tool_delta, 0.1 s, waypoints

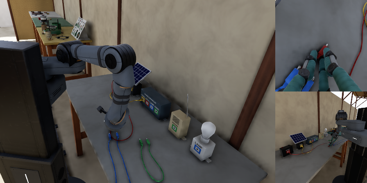R -96 670 802, -16 75 64, -18 -66 73, 19. Base. Camera 690, 3 48 88, 100 -7 0

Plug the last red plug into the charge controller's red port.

R500499503500500501481 B500500500
